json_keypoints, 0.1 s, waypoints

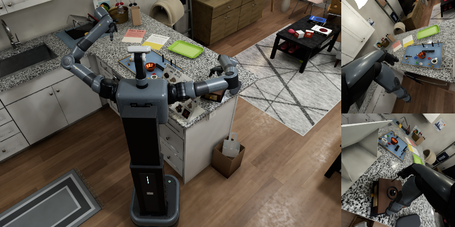R 535 -480 219, 1 0 -100, 78 63 1, 96, tips 17 -13 122, 29 103 124, 6 107 124, -18 107 121. L 547 255 583, 0 0 -100, -100 0 0, 96, tips 17 13 122, 29 -106 123, 6 -107 125, -18 -107 121. Base. Camera -1096 -234 1494, 70 5 -71, 4 -100 -2
{"right": {"points": [534.5, -480.0, 339.2, 490.3, -516.3, 218.8, 580.2, -443.0, 219.6], "thumb": [16.7, -12.9, 121.9], "index": [28.8, 103.2, 124.4], "middle": [5.6, 106.9, 124.4], "ring": [-18.0, 106.9, 121.0]}, "left": {"points": [546.7, 255.3, 702.8, 488.7, 255.3, 582.8, 604.7, 255.3, 582.8], "thumb": [16.9, 12.7, 121.9], "index": [29.1, -106.0, 123.5], "middle": [5.6, -106.9, 124.6], "ring": [-18.0, -107.0, 121.0]}, "base": [0.0, 0.0, 0.000]}

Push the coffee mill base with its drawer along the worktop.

{"right": {"points": [583.8, -474.5, 341.4, 532.6, -500.0, 221.0, 637.3, -450.1, 221.7], "thumb": [16.8, -13.3, 121.4], "index": [29.4, 106.5, 123.1], "middle": [5.6, 106.8, 124.5], "ring": [-17.6, 106.9, 121.0]}}
